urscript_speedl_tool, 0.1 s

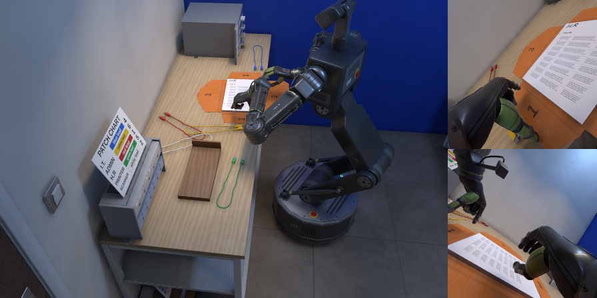R 189 1256 1835, -76 65 5, -65 -76 4, 30, tips 15 24 124, 21 69 125, 4 69 125, -13 69 121, -28 71 109. L 50 1293 1647, -2 100 1, 89 2 -45, 72, tips 15 12 123, 15 -105 124, 6 -44 75, -10 -40 68, -22 -38 62. Base. Camera 1351, -2 69 72, 100 4 0

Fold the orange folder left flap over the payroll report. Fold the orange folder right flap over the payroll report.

speedl(in_tool([0.000, 0.000, 0.000, 0.00, 0.00, 0.00]), a=5) # right
rq_move(173) # right
set_thumb([0.000, 0.000, 0.000]) # right
set_index([0.001, 0.027, 0.010]) # right
set_middle([0.000, 0.000, 0.000]) # right
set_ring([0.000, 0.000, 0.000]) # right
set_little([0.000, 0.000, 0.000]) # right
speedl(in_tool([0.000, 0.000, 0.000, 0.00, 0.00, 0.00]), a=5) # left
rq_move(63) # left
set_thumb([0.000, 0.000, 0.000]) # left
set_index([0.000, 0.000, 0.000]) # left
set_middle([0.000, 0.000, 0.000]) # left
set_ring([0.005, 0.004, -0.020]) # left
set_little([0.000, 0.000, 0.000]) # left
set_base([0.000, 0.000, 0.00])
